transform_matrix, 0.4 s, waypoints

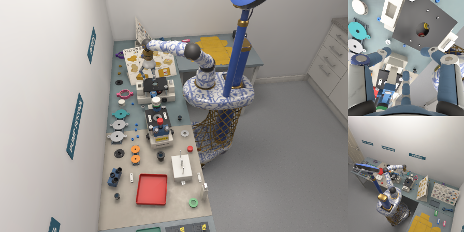R 464 -20 1075, 1 -1 -100, -100 6 -1, 70, tips 0 -43 147, 37 22 146, -37 21 146. Base. Camera 469 1276 2093, -9 -66 -75, -99 13 0
matrix: -0.055 -0.998 0.007 0.464 -0.998 0.055 -0.011 -0.020 0.010 -0.007 -1.000 1.075; gripper: 0.070; thumb: 0.000 -0.043 0.147; index: 0.037 0.022 0.146; middle: -0.037 0.021 0.146
base: 0.000 0.000 0.000

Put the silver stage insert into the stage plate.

matrix: 0.628 -0.778 -0.004 0.422 -0.778 -0.628 -0.008 0.081 0.004 0.008 -1.000 1.101; middle: -0.037 0.022 0.146
